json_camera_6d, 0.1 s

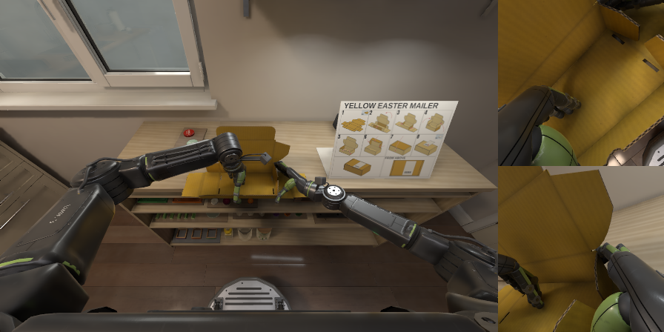R 83 61 646, -92 27 30, -6 -82 57, 96, tips 15 -36 106, 21 131 106, 4 131 108, -13 130 105, -30 124 84. L -37 87 614, -6 90 42, -14 41 -90, 96, tips 15 11 123, 21 -104 125, 4 -104 125, -12 -105 122, -28 -102 103. Base. Head 0 49. Camera 1408, 0 -66 -75
{"right": {"position": [0.083, 0.061, 0.646], "rotation": [-0.400, -0.507, -0.764, -0.055, -0.819, 0.572], "gripper": 0.096, "thumb": [0.015, -0.036, 0.106], "index": [0.021, 0.131, 0.106], "middle": [0.004, 0.131, 0.108], "ring": [-0.013, 0.130, 0.105], "little": [-0.030, 0.124, 0.084]}, "left": {"position": [-0.037, 0.087, 0.614], "rotation": [0.989, 0.108, -0.102, -0.138, 0.413, -0.900], "gripper": 0.096, "thumb": [0.015, 0.011, 0.123], "index": [0.021, -0.104, 0.125], "middle": [0.004, -0.104, 0.125], "ring": [-0.012, -0.105, 0.122], "little": [-0.028, -0.102, 0.103]}, "base": [0.000, 0.000, 0.000], "head": [-0.001, 0.848]}

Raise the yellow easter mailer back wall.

{"right": {"position": [0.080, 0.063, 0.647], "rotation": [-0.409, -0.507, -0.759, -0.018, -0.827, 0.562], "gripper": 0.096, "thumb": [0.015, -0.036, 0.107], "index": [0.021, 0.129, 0.108], "middle": [0.004, 0.131, 0.108], "ring": [-0.013, 0.131, 0.104], "little": [-0.030, 0.125, 0.083]}, "left": {"position": [-0.038, 0.096, 0.620], "rotation": [0.989, 0.107, -0.106, -0.139, 0.377, -0.916], "gripper": 0.096, "thumb": [0.015, 0.011, 0.124], "index": [0.021, -0.106, 0.124], "middle": [0.005, -0.126, 0.121], "ring": [-0.012, -0.105, 0.122], "little": [-0.028, -0.104, 0.102]}, "base": [0.000, 0.000, 0.000], "head": [-0.002, 0.847]}
